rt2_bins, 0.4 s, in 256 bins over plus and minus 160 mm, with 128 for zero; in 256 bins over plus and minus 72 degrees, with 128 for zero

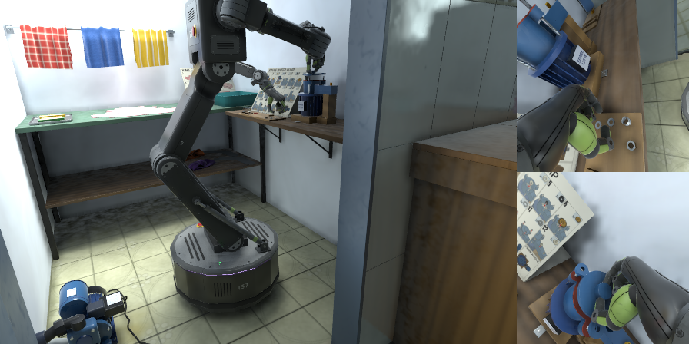R 534 104 991, 2 0 -100, 88 48 2, 14, tips 17 26 107, 18 66 108, 6 45 63, -10 42 56, -22 42 51. L 390 225 790, 0 1 -100, -62 78 1, 13, tips 17 -27 107, 17 -67 108, 6 -43 75, -10 -40 67, -22 -39 60. Base. Camera -329 -1296 1027, 35 88 -32, 93 -38 -3

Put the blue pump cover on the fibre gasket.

0 129 127 125 129 127 128 255 128 128 128 128 128 128 128 128 128 128 128 128 128 128 128 128 128 128 128 128 128 220 128 128 128 128 128 128 128 128 128 128 128 128 128 128 128 128 128 128
